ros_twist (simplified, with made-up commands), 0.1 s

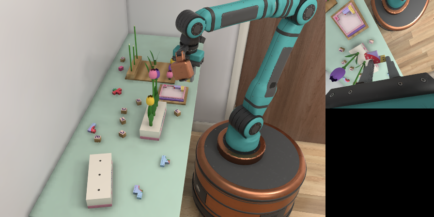R 280 317 231, 0 1 -100, -100 -2 0, 33. Base. Camera -112 1329 949, 34 -70 -63, -90 -45 0

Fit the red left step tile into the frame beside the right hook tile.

twist: {linear: {x: 0.089, y: -0.185, z: -0.041}, angular: {x: -0.02, y: -0.01, z: 0.39}}
gripper: {position: 0.029}
cmd_vel: {linear: {x: 0.000, y: 0.000}, angular: {z: 0.00}}
